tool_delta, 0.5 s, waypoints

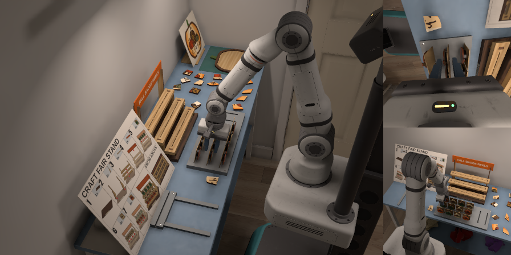R 67 1145 1213, -7 100 3, -96 -8 27, 26. Camera 2010, 0 65 76, 100 1 0

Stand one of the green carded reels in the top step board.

R500500506500500500474
